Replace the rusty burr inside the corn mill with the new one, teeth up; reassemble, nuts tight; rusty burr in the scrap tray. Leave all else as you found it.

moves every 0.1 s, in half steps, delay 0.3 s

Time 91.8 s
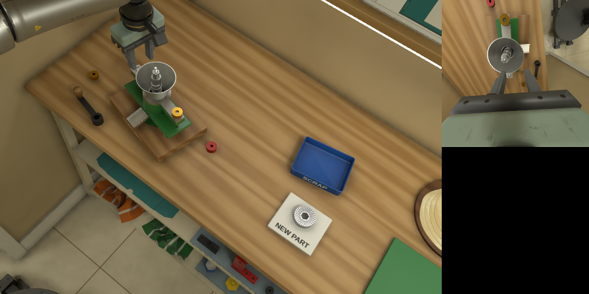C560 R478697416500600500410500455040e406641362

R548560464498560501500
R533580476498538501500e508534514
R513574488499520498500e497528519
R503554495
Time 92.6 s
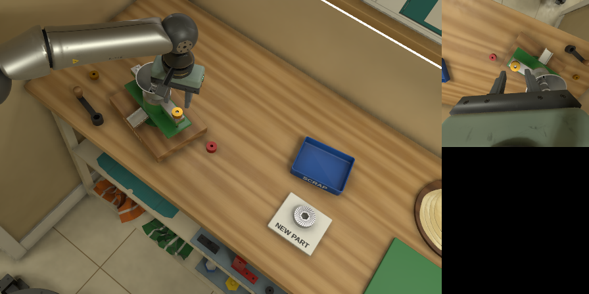C560 R494715404500600500403500523040e413649364

hold
R500504500500518500500
R500510500501540502500
R500516500501562502500
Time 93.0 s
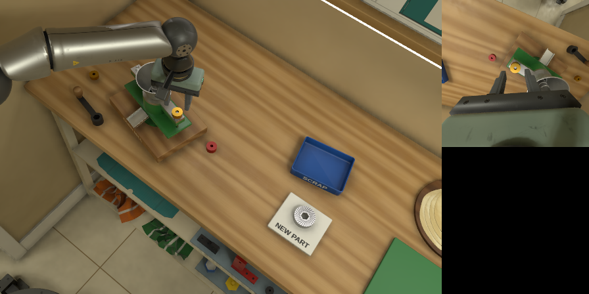C560 R494716404500600500403500524040e413649364

R500522500500574500500
R500532500500566500500
R500538500500550500500
R500536500500528500500
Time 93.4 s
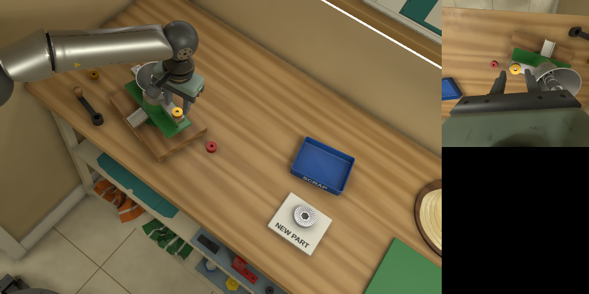C560 R494720404500600500421500561040e413652365

R500526500500508500460
R500514500
hold
hold
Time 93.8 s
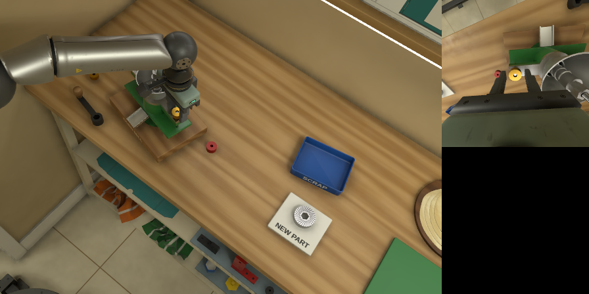C560 R494727404499600500438499578034e413655367

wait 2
R500502500500452500500e500500500
R500502500500402500500
R500502500500386500500
R500502500500384500500
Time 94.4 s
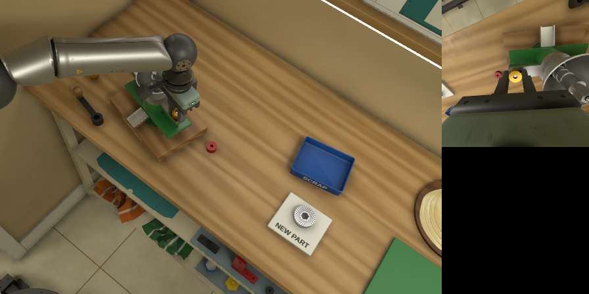C560 R494727404499600500420500561027e413655367

R500502500500384500500
R500502500500386500500e507486490
R500502500500386500500
R500502500500386500500
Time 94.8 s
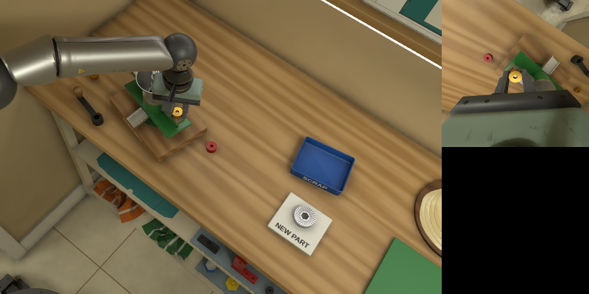C560 R494727404500600500401500488027e415651364

R500504500501386502500
R500504500501388502500
R500502500501386502500e511490487
R500502500501386502500
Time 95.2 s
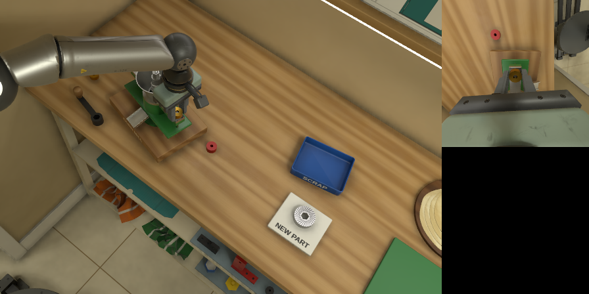C560 R494727404500600500445500417027e417648361

R500502500500386500500
R500502500500386500500
R500502500500386500500
R500502500500386500500
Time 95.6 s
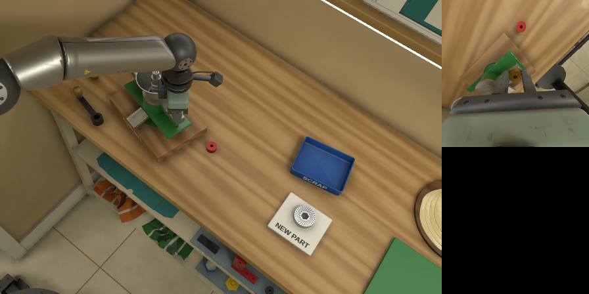C560 R494727404500600500538500407027e420645358

R500502500500386500500
R500502500500386500500
R500502500500386500500e515494486
R500502500500386500500
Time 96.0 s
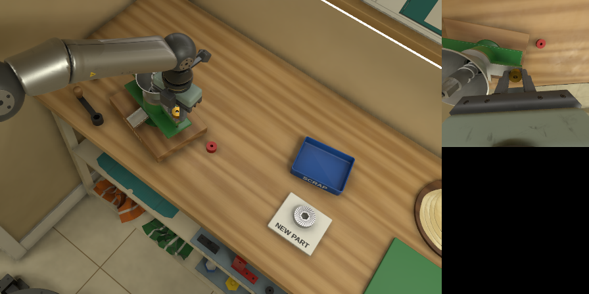C560 R494727404501600500591499459027e424642353

R500504500500386500500
R500504500500386500500
R500504500500386500500
R500504500500386500500
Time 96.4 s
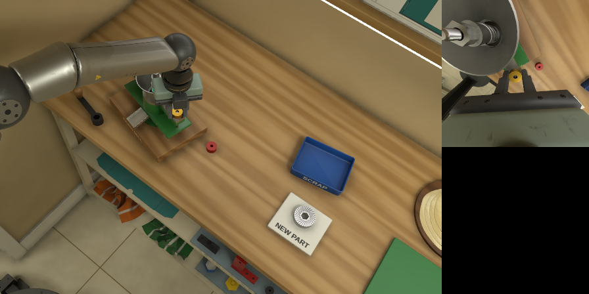C560 R494727404500600500585499553027e427640349

R500504500500388500500e517500485
R500504500500396500500
R500502500500434500500
R500504500500476500500
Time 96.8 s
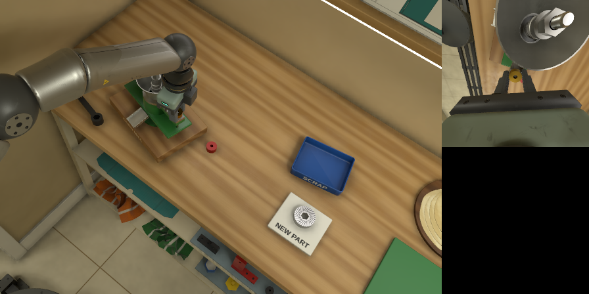C560 R494727404500600500516500599027e431639345

hold
hold
R500500500500500500500
hold
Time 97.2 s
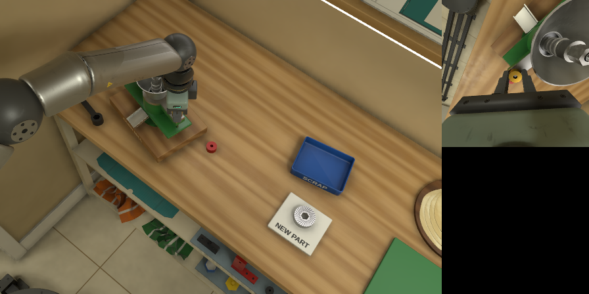C560 R494727404500600501495500600027e433639343

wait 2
R500500500500502500510
R500500500500500500509
R500500500500504500500
R500502500500540500500
R500502500500584500500
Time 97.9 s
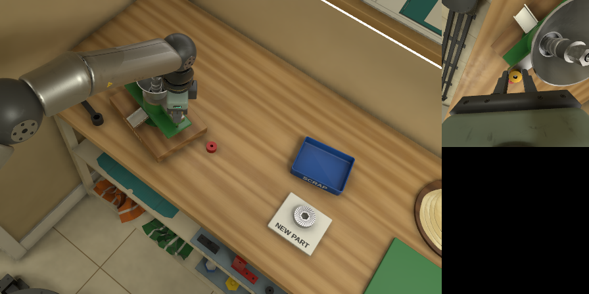C560 R494727404500600500496500600037e433639343

R500502500500608500500
R500500500500612500500
R500500500500612500500
R500500500500612500500
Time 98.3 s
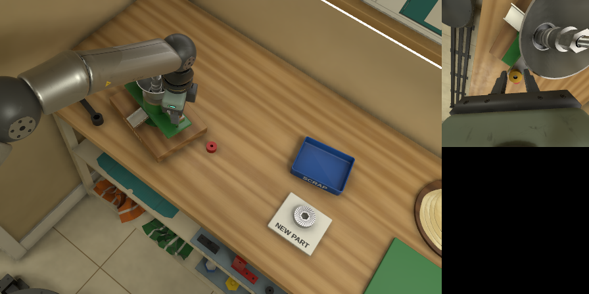C560 R494727404500600500537499593036e431639346

R500500500500614500500e480508524
R500500500500612500500
R500502500500612500500
R501502498500612500500
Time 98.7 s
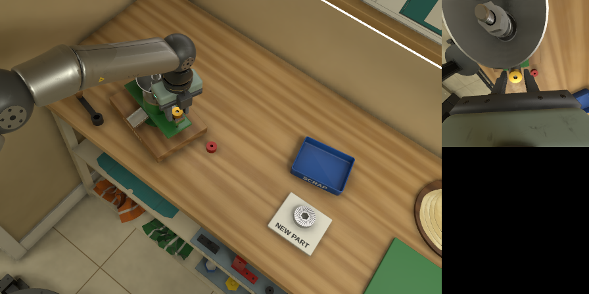C560 R494727404501600500595499533036e426640350

R500500500500612500500
R498500501501612502500
R500500500501612502500e483516521
R500500500500612500500
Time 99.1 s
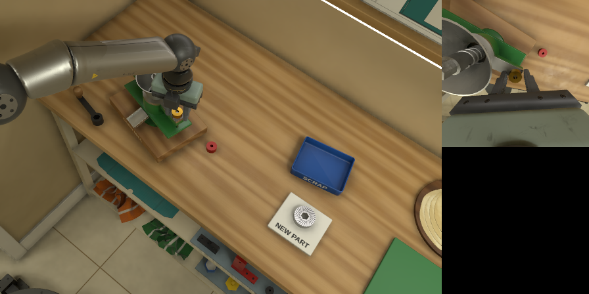C560 R494727404501600500581499441036e423642354

R501500502500612500500
R500500500500612500500
R500500500500612500500
R500500500500612500500
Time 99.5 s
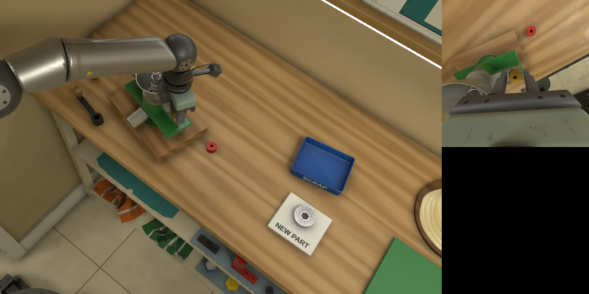C560 R494727404500600500519500402036e419645358

R500502500500612500500
R500502500500612500500e487520520
R500500500500612500500
R500500500500608500464
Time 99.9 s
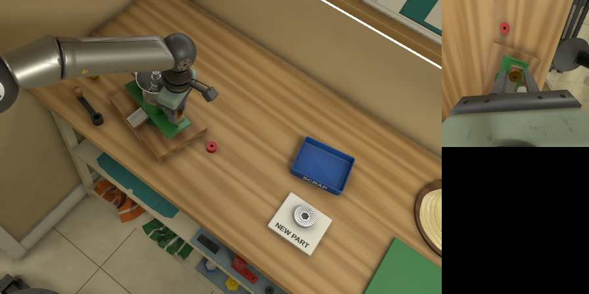C560 R494727404500600500438500422036e417648361

R500498500500574500500
hold
R500500500500504500500
R500500500500498500500
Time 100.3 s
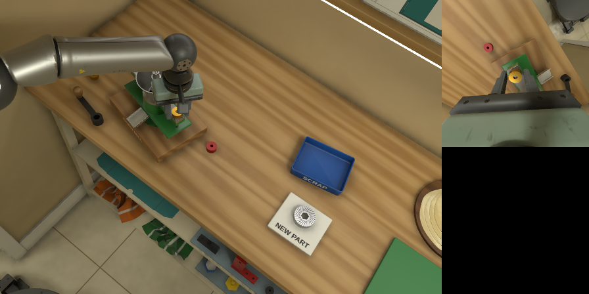C560 R494727404500600500400500490027e415651364

R500500500500462500500
R500500500500416500500
R500500500500392500500e509488489
R500500500500388500500
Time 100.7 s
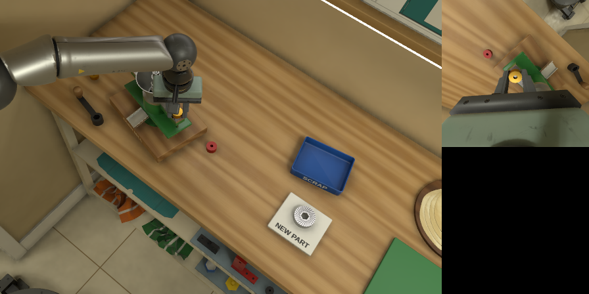C560 R494727404500600500401500485027e415651364

R500500500500388500500
R500500500500388500500
R500500500500388500500
R500500500500388500500e513488486
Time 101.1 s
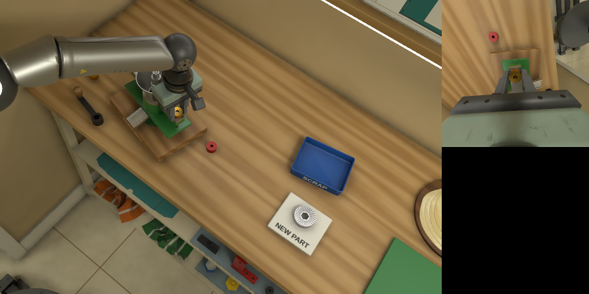C560 R494727404500600500437500423027e417648361

R500500500500388500500
R500500500500388500500
R500500500500386500500
R500500500500386500500
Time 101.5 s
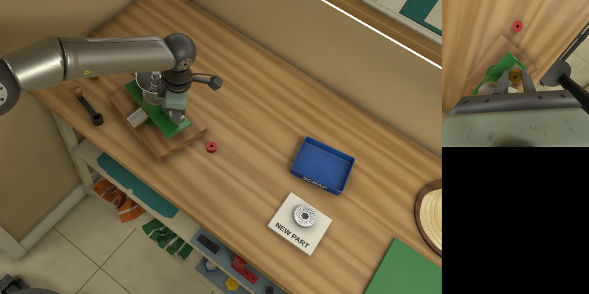C560 R494727404500600500516500401027e420644357

R500500500500388500500e513492486
R500500500500388500500
R500500500498388501500
R500500500498388501500
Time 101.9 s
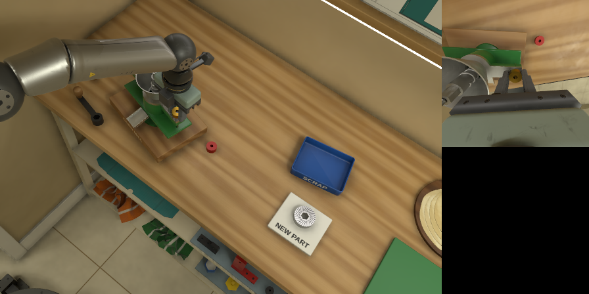C560 R494727404500600500586500448027e423642353

R500500500500388500500
R500500500500388500500
R500500500500388500500
R500500500501388502500e517498485
